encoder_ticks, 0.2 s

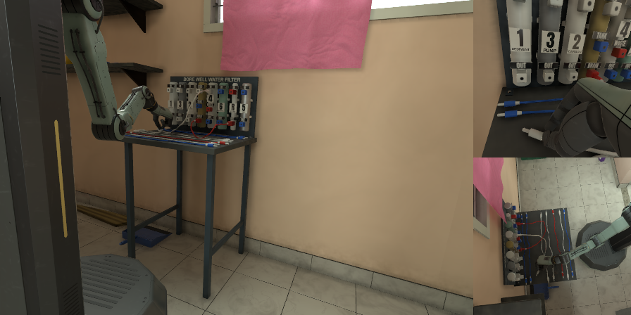R joints -13 17 102 -19 -71 61, 737 116 751, 41 32 -85, 75 -65 12, 0, tips 20 47 147, 22 64 149, 8 53 89, -13 48 79. Torso joints 449. Base. Camera -565 -648 887, 95 23 -20, 24 -97 5
1896,2246,3213,1827,1242,2745,0,20,47,147,22,64,149,8,53,89,-13,48,79,449,0,0,2048

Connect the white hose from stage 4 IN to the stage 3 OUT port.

1892,2245,3192,1821,1262,2757,1,20,44,148,21,69,150,8,53,90,-13,48,81,449,0,0,2048
